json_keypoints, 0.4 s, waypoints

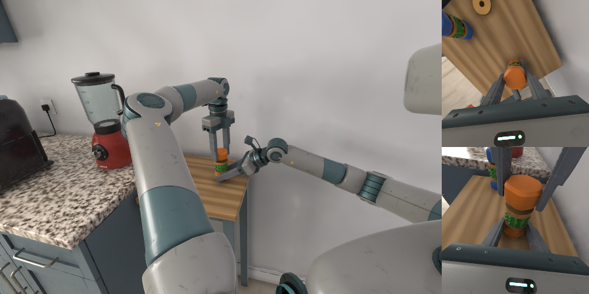R 738 136 879, 44 71 -54, 85 -52 0, 56. L 737 134 972, 0 0 -100, 61 -80 0, 56. Base. Camera -34 251 1388, 89 -14 -44, -18 -98 -5
{"right": {"points": [685.3, 49.9, 943.8, 705.8, 155.5, 878.5, 770.4, 115.8, 878.6]}, "left": {"points": [736.8, 133.6, 1092.3, 759.7, 103.5, 972.3, 713.6, 163.9, 972.4]}, "base": [0.0, 0.0, 0.000]}

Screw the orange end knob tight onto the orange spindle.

{"right": {"points": [685.2, 49.8, 943.8, 709.7, 152.9, 878.4, 766.0, 118.3, 878.4]}, "left": {"points": [737.7, 133.9, 1091.2, 722.9, 102.5, 971.2, 752.4, 165.3, 971.2]}, "base": [0.1, 0.0, 0.000]}
